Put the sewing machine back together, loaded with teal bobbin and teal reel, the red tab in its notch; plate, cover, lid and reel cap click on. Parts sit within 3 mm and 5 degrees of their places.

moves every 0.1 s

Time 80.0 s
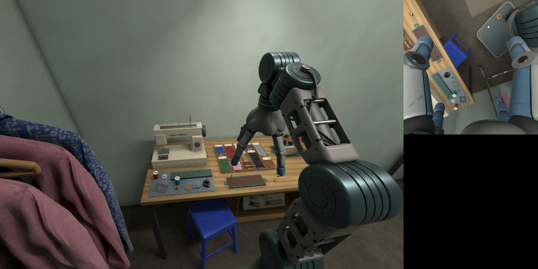C533 R545584354500600500411500454160t500407658i593500658m500593658r407500658e556555292

hold
Rt500508504i496500502m500496502r504500502
Rt500540511i480500508m500480508r520500508
Rt500574507i455500511m500455511r545500511
Rt500595488i444500508m500444508r556500508
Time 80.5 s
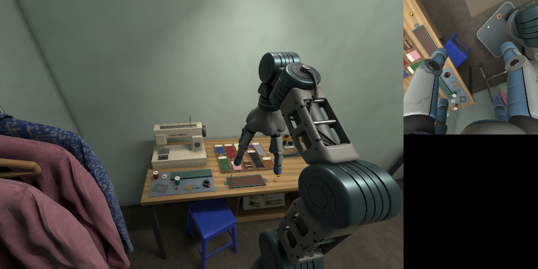C533 R545584354500600500411500454108t500447669i574500665m500574665r426500665e556555292

Rt500581474i451500502m500451502r549500502
Rt500546478
Ri493500500m500493500r507500500
Rt500507495i498500500m500497499r502500500
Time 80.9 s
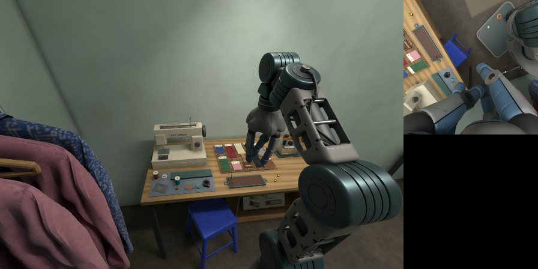C533 R545584354500600500411500454000t500521648i528500668m500532668r472500668e556555292

Rt500499500i495500493m500490493r505500493
Rt500490506i491500477m500486476r509500477
Rt500484508i492500462m500487461r508500462
Rt500483508i497500466m500491464r503500466
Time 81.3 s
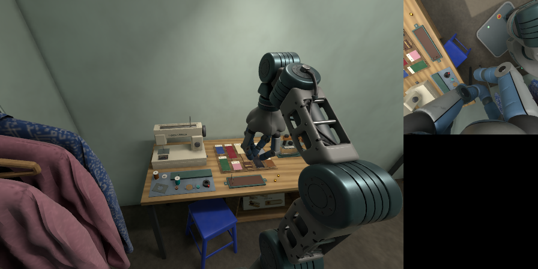C533 R545584354500600500411500454000t500517650i519500649m500530654r481500649e556555292

Ri502500477m500491474r498500477
Ri502500492m500499487r498500492
Rt500494502i503500496m500501493r497500496
Rt500494502i501500497m500499498r501500498
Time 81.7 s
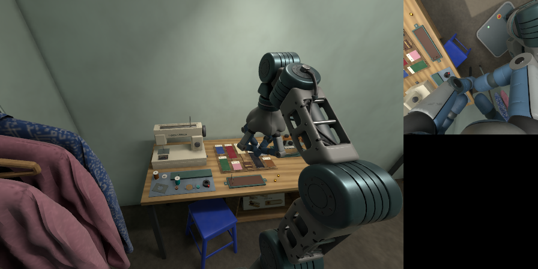C533 R545584354500600500411500454000t500502657i520500627m500521626r480500627e556555292

Rt500484501m500491503r509500503
Rt500484500m500492503r509500503
Rt500484499m500495505r510500501
Rt500482499m500500507r512500496
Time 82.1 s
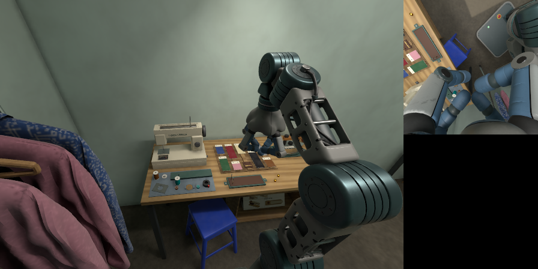C533 R545584354500600500411500454011t500485657i521500625m500514629r488500629e556555292

Rt500478500m500503507r512500494
Rt500482501m500504507r512500492
Rm500505507r512500492
Rt500496500m500505507r511500491
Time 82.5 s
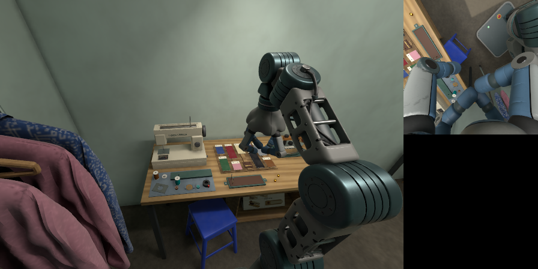C533 R545584354500600500411500454035t500463658i521500625m500518637r501500622e556555292

Rm500505507r511500491
Rm500505507r510500490
Rm500506506r510500489
Rm500506506r510500487
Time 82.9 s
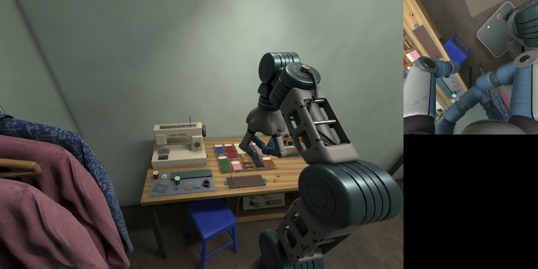C533 R545584354500600500411500454045t500461658i525500627m500525647r511500615e556555292

Rm500507506r509500488
R500497500m500507506r508500489
R500491500m500507505e500491500
R500486500m500507505e500484499
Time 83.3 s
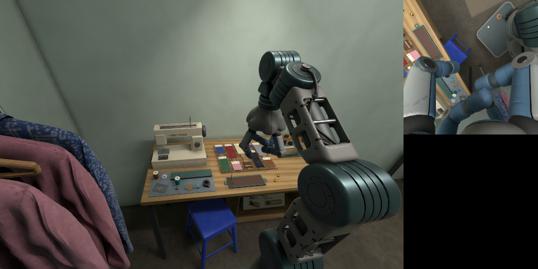C533 R545583354500600500411500454053t500461658i521500625m500533654r522500600e556555292

R500485500e500483499
R500491500m500503502e500490500
hold
hold
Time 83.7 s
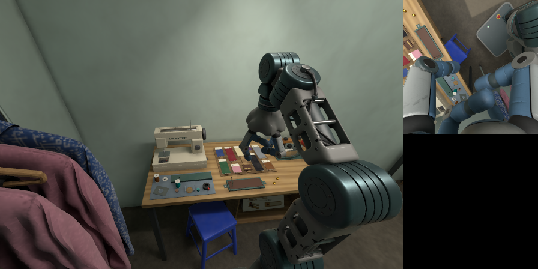C533 R545584354500600500411500454058t500461658i521500625m500539657r523500598e556554292

hold
hold
B501500498
B506500490
B515500475
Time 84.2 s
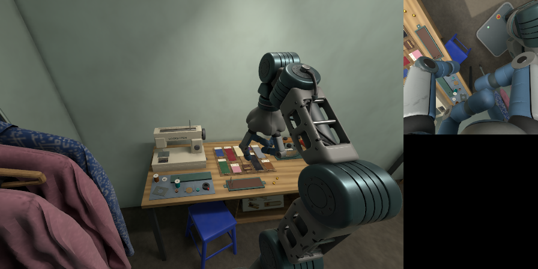C533 R545584354500600500411500454058t500461657i521500625m500539657r523500598e556555293

B525499458
R500501502 B532498445
B537498437
R501500500 B541497433
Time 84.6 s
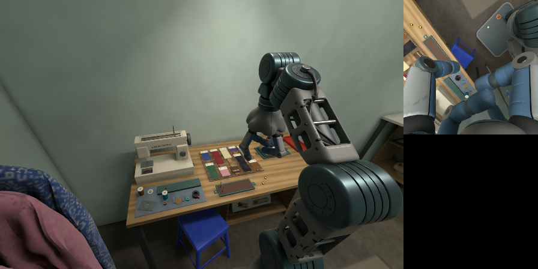C533 R546584354500600500411500454058t500461657i521500625m500539657r523500598e556555293

B542497431
B541497433
B537498441
B532498449
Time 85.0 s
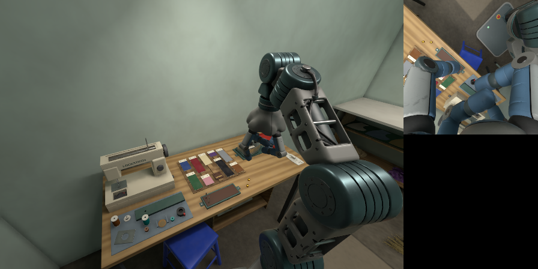C533 R546584354500600500411500454058t500461657i521500625m500539657r523500598e556555292

B525499461
B516499475
hold
R499499498
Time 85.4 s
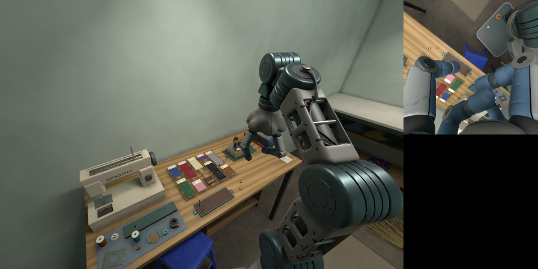C533 R546584354500600500411500454058t500461658i521500625m500539657r523500598e556555292

hold
hold
hold
hold
